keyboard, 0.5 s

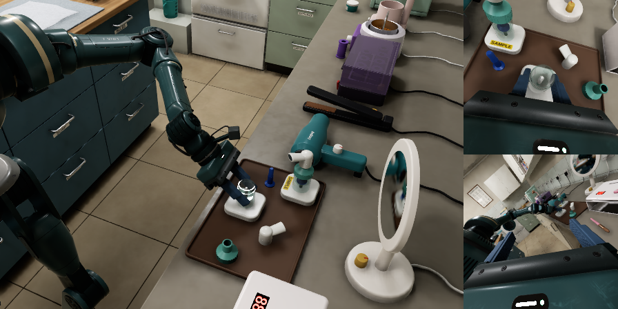R -343 508 333, 66 7 75, 67 38 -63, 110. L 58 711 683, 70 66 -28, -37 0 -93, 41. Camera 767, 2 66 75, 100 -3 0

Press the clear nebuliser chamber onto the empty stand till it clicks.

L> r5 z13
